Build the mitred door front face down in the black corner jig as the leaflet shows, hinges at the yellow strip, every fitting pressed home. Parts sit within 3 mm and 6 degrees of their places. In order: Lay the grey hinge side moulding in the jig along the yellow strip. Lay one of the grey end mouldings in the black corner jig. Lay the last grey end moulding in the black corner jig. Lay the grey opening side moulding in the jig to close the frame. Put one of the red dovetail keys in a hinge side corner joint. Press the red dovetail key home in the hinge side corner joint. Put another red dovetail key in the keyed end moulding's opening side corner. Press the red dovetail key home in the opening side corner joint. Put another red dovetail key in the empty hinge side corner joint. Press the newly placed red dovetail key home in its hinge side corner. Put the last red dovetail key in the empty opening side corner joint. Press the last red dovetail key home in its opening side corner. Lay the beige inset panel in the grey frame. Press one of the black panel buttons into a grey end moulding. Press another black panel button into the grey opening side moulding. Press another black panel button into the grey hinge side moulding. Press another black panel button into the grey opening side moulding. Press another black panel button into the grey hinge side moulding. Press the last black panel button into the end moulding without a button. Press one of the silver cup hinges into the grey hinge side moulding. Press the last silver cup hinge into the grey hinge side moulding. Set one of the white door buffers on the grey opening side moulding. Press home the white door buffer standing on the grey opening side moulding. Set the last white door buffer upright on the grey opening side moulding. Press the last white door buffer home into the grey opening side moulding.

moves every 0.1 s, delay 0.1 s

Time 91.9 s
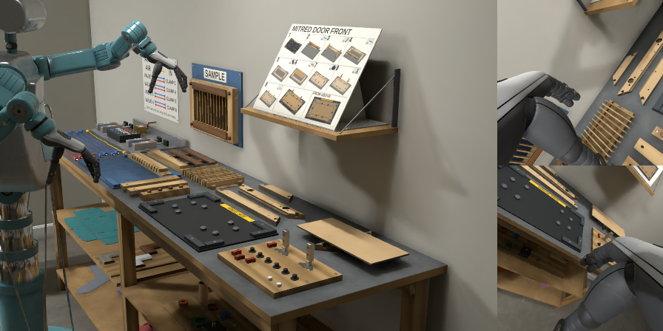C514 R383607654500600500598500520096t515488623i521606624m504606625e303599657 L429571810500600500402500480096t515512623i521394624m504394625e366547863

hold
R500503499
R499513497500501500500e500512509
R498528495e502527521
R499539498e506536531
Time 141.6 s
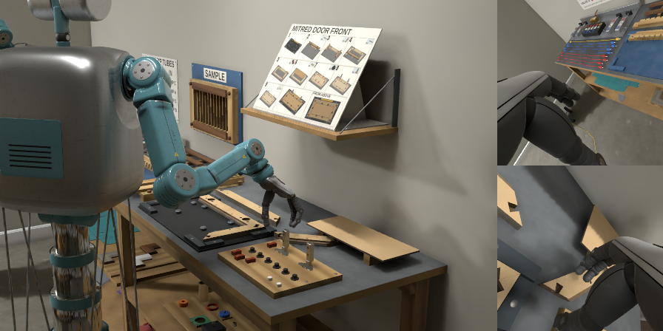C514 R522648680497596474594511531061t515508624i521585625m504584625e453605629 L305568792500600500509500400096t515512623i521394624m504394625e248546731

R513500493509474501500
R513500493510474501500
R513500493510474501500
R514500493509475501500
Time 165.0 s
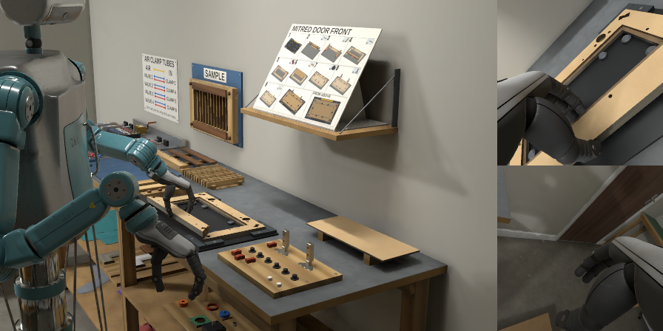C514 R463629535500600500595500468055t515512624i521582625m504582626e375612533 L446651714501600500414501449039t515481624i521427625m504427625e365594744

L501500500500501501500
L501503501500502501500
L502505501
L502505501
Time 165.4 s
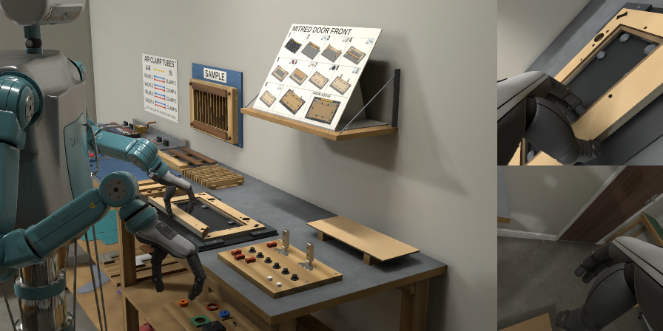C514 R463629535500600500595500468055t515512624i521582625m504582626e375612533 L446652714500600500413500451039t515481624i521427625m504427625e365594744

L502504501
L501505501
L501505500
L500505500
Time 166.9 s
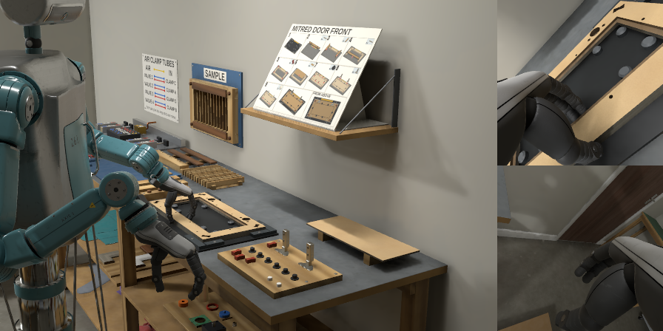C514 R463629535500600500595500468055t515512624i521582625m504582626e375612533 L447656714500600500413500451043t515484624i521425625m504425625e365596743

L500484500t500505500i500494500m500494500
Li500494500
Lt500503500
hold
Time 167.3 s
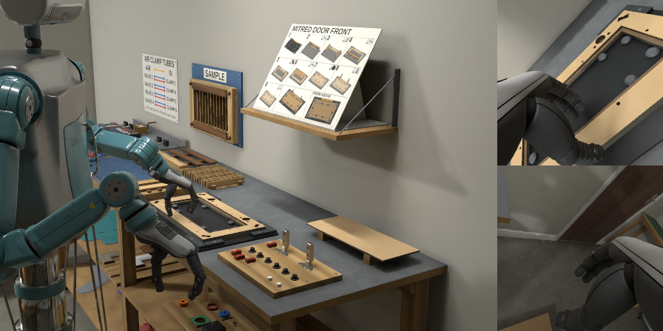C514 R463629535500600500595500468055t515512624i521582625m504582626e375612533 L447650714500600500413500451052t515488624i521420625m504420625e365594745

hold
Li500498500
Lt500505501i499493501m500509497
Lt500514501i497484501m501529479
Lt500520499i495481499m502536460
Lt500518497i495484497m502527455
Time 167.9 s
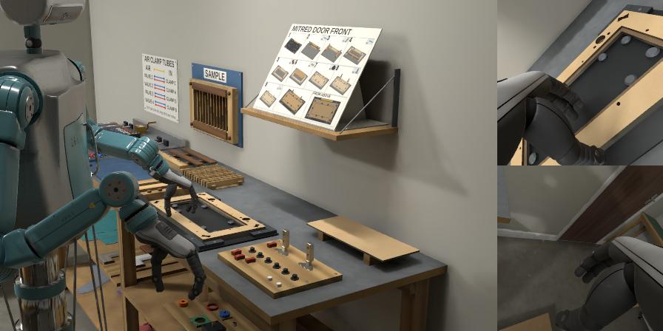C514 R463629535500600500595500468055t515512624i521582625m504582626e375612533 L447650714500600500413500451058t515494625i520411627m504430620e365594745

Lm501511473
Lt501506499m501503489
Lm500500495
Li500499500
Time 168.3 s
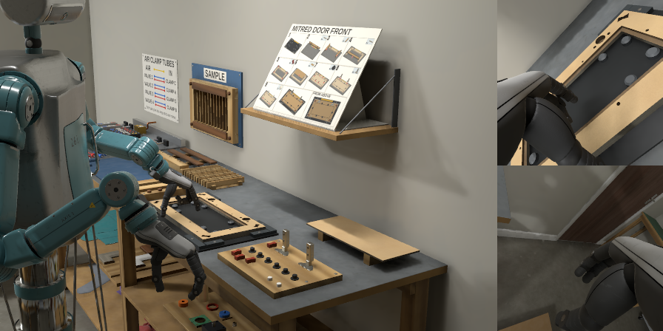C514 R463629535500600500595500468055t515512624i521582625m504582626e375612533 L447650714500600500413500451070t515511623i515395624m506457579e365594745

L501500499t500492502i500507502
L509498493t500486502i500514502m500500499e511505496
L519496485t500484500i500516499
L530494476t500488497i500512495
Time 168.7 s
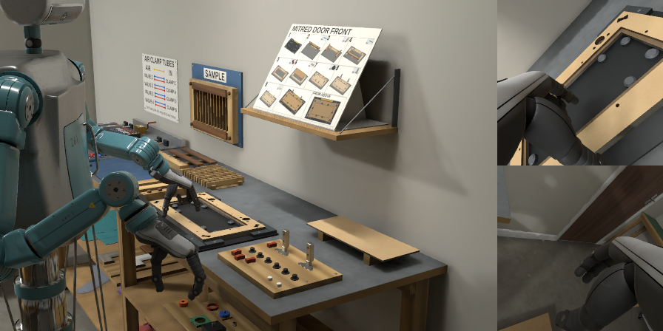C514 R463629535500600500595500468055t515512624i521582625m504582626e375612533 L448650713500600500413500451062t515506624i515401625m506456575e367595744

L537494469t500491491i500510487
L541495466500499500500t500489483i501511484
L542497464t500490485i501510487
L543498464500499500500t500489490i501509494
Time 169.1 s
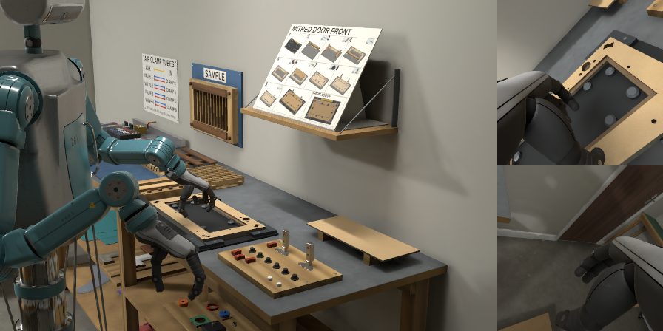C514 R463629535500600500595500468055t515512624i521582625m504582626e375612533 L463648702500600500413500450037t516490617i515419614m506456575e382605732

L544498463t499499499i500499500
L544499463t501494498i501504498m500500498
L544500463t501497499i501503500m501500500e542498463
L544501464500499499500t501498498e541493463
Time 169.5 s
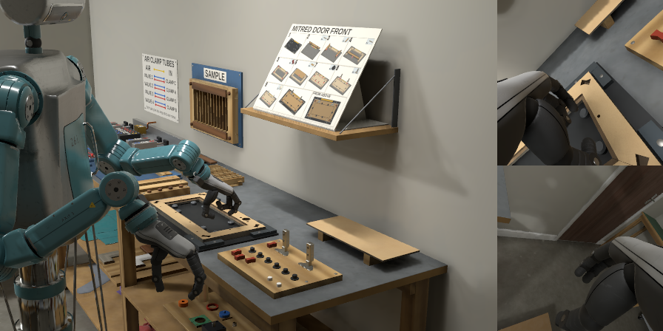C514 R463629535500600500595500468055t515512624i521582625m504582626e375612533 L481647686499600500414499450027t516483608i516424608m506456574e400610715

L543501464i500501500m500500501
L542503465t500495499i500505498m500500498
L540505467t500498500i499500500m499500500
L536507470499499499500t500497499i500504499m500500499
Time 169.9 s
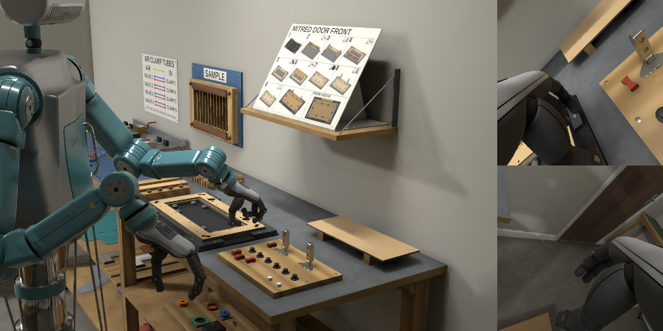C514 R463629535500600500595500468055t515512624i521582625m504582626e375612533 L500648671499600500414499449022t517479606i517429607m506456574e417606699

L531509475t500501500i499498501m500500501
L522512482
L513514489t500501501e512487484
L506511496e506492494
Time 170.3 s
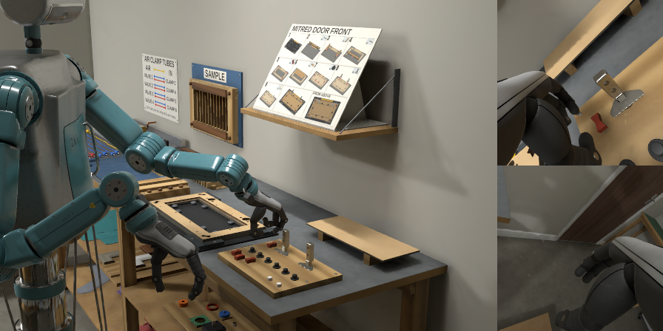C514 R463629535500600500595500468055t515512624i521582625m504582626e375612533 L513651660499600500415499448019t517477606i517430607m506457574e428597684

Li500499500e502498499
hold
hold
hold
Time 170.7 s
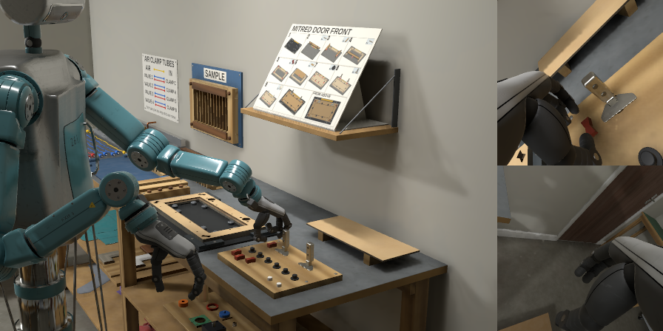C514 R463629535500600500595500468055t515512624i521582625m504582626e375612533 L514654659500600500415500448020t517478607i517428607m506456574e429595682

L500507500t500498500i500502500
L500512501t501495500i501505500
L500509501501499500500e502498499
L500503500i501505500e502498501
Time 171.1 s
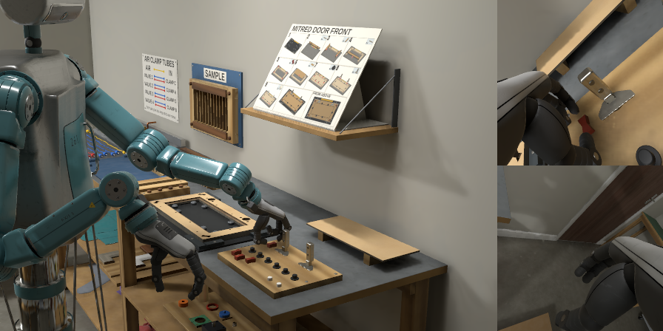C514 R463629535500600500595500468055t515512624i521582625m504582626e375612533 L514657659500600500415500448018t517476607i517430607m506456574e429595682

L500500500500500500500i500505500e501499501
L500500500t500499500i500505500
Lt500498500i500505500
Lt500497500i501505500
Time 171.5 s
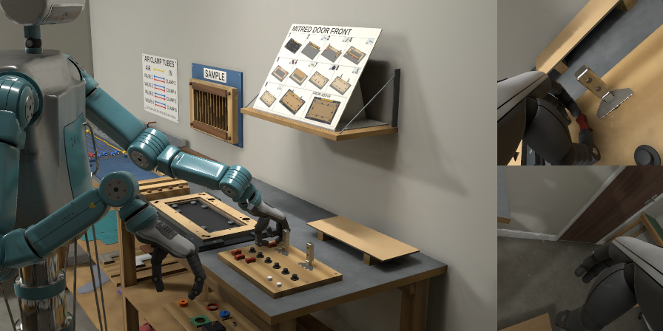C514 R463629535500600500595500468055t515512624i521582625m504582626e375612533 L514657659500600500415500448011t518473607i518436608m506456574e430595682

Lt500500499i500501499
L500497500t500498498i500503498m500500498
L500489500m500500497
L497480504500502501500t501495499i501504499m500500497
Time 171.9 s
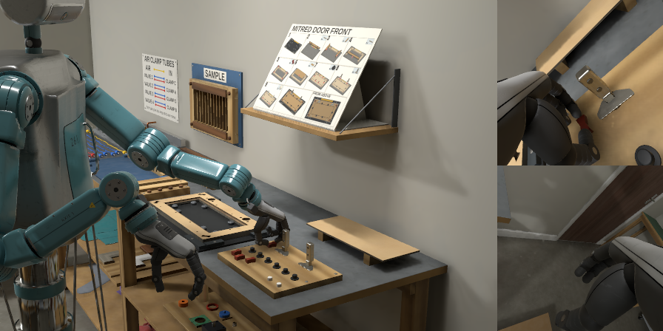C514 R463629535500600500595500468055t515512624i521582625m504582626e375612533 L514656659500600500415500448010t517472606i518437608m506456573e430595682

L492473512499506503500i501505498m500500497
L485471524498513506500t500495498i501506498m500500497
L478469536497519508500t500494497i501507497m500500497
L472470543497523510500e485501561
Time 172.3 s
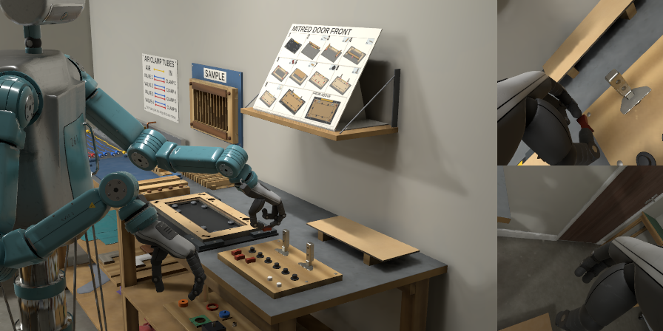C514 R463629535500600500595500468055t515512624i521582625m504582626e375612533 L510645666495600499409495459010t518472607i518437608m506456569e428597692

L470471545497525511500m500500497
L470474547496524511500
L470478549496522510500
L472484552496519507500m500500497
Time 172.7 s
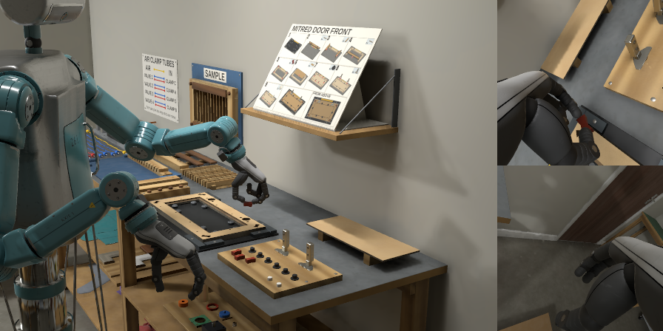C514 R463629535500600500595500468055t515512624i521582625m504582626e375612533 L497634685480598498402480492009t518471607i518437608m506456566e421597716

L473493555496515504500
L474501557497511500500
L476509557497507498500m500499499
L478513557497504496500
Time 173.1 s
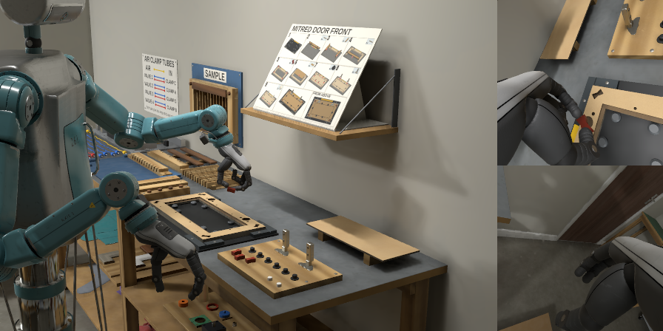C514 R463629535500600500595500468055t515512624i521582625m504582626e375612533 L485632708477597499403478513010t518471607i518437608m506456564e408592735

L479516557497503496500
L478517557497503495500
L478517557497502495500
L479516557497502495500
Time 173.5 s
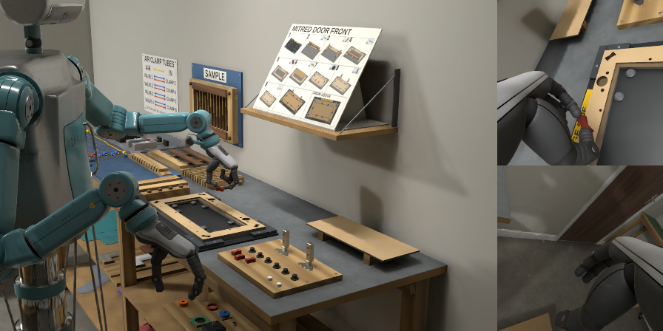C514 R463629535500600500595500468055t515512624i521582625m504582626e375612533 L476639731484599495403485518010t518471607i518437608m506455563e392588747

L479516556497502495500
L479517556497503495500
L479517556497503495500
L480516552498502495500
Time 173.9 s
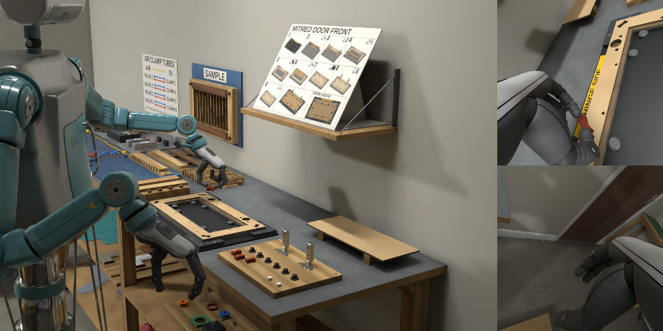C514 R463629535500600500595500468055t515512624i521582625m504582626e375612533 L467645755491599491403493522010t518471607i518437608m506455563e381583753

L482514546498502496500
L486514535499502497500
L492515522
L496514511500501499500
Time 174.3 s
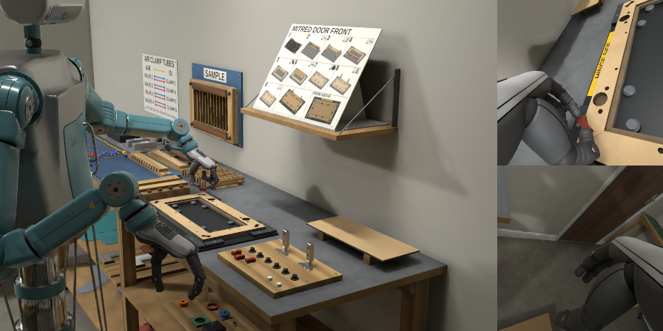C514 R463629535500600500595500468055t515512624i521582625m504582626e375612533 L461651772496599487403500525010t518471607i518437608m506455563e381585752

hold
hold
hold
L500500500
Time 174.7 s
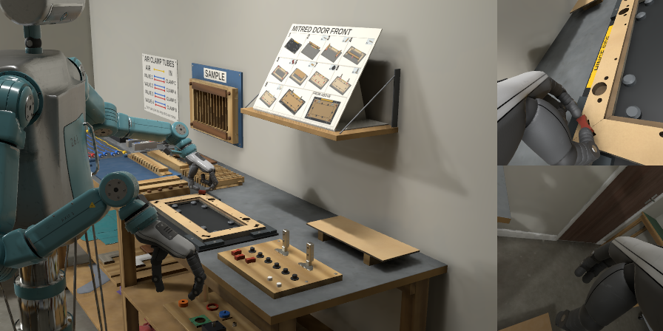C514 R463629535500600500595500468055t515512624i521582625m504582626e375612533 L460654774497599487403500526010t518471607i518437608m506455563e384586750

L500501501499500501500
L500502503494502502500
L500502503489504502500
L501501501490504501500
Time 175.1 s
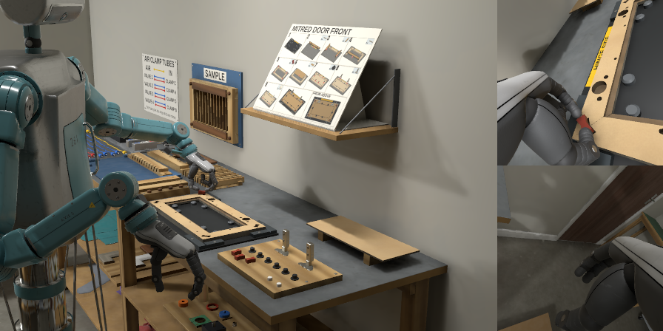C514 R463629535500600500595500468055t515512624i521582625m504582626e375612533 L460655775495598482404500527010t518471607i518437608m506455563e387586750

L501502499
L500503500
L499505500
L500506500
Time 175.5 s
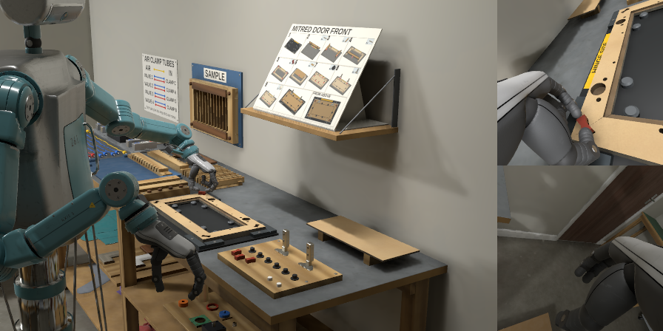C514 R463629535500600500595500468055t515512624i521582625m504582626e375612533 L460655774494597476405502530010t518471607i518437608m506455563e397585748

L500505500
L500503500t499495497i502508496
hold
hold
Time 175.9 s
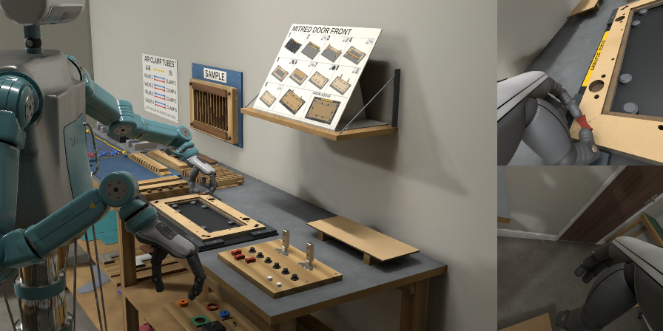C514 R463629535500600500595500468055t515512624i521582625m504582626e375612533 L460657774494597476405501530010t518471607i518437608m506455563e398585747

L500500500t499495498i501507497
Lt499498499i500503499
L500499500t500501500i499500500
L500498500i500499500
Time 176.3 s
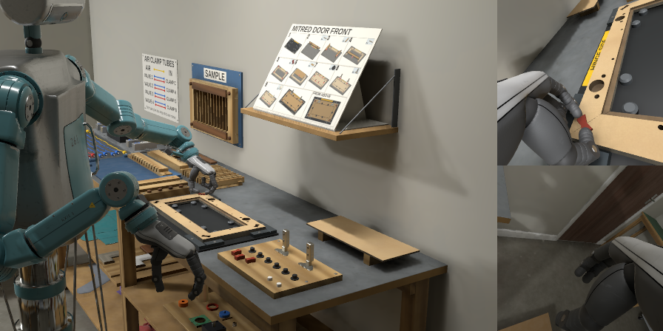C514 R463629535500600500595500468055t515512624i521582625m504582626e375612533 L460657774494597476405501530010t518471607i518437608m506455563e398585747

L500496500499500500500t500502500i500498500
L500495500t500503500i500495500m500500501
L497495501t499507501i499492500m500501505
L492497501t499505500i499493499m500500506
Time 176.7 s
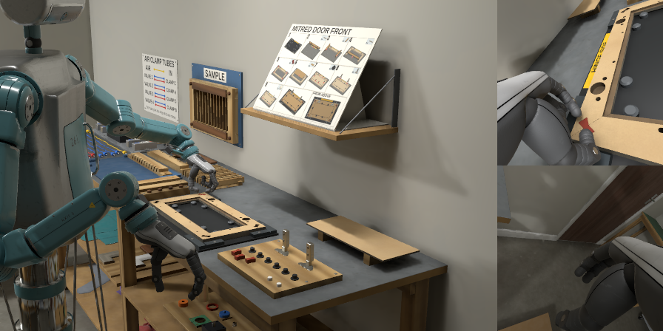C514 R463629535500600500595500468055t515512624i521582625m504582626e375612533 L460655774494597475405501530014t518474607i518434608m506455564e397585748

L486499502t499503499i499496499m500500506
L483502503m500500506
L488507502m500501505
L495512500
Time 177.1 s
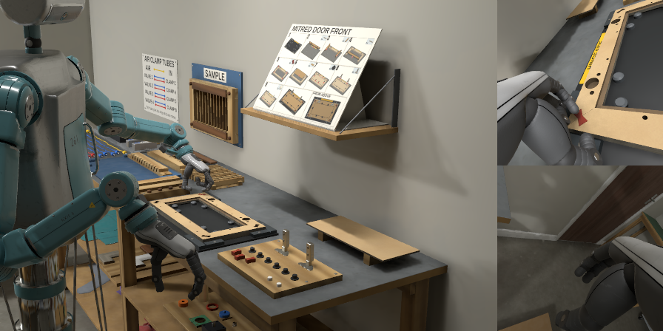C514 R463629535500600500595500468055t515512624i521582625m504582626e375612533 L454656775494597475405501530020t517478606i517428608m506456571e391585749

L500509499
L500504500m500500501
hold
hold
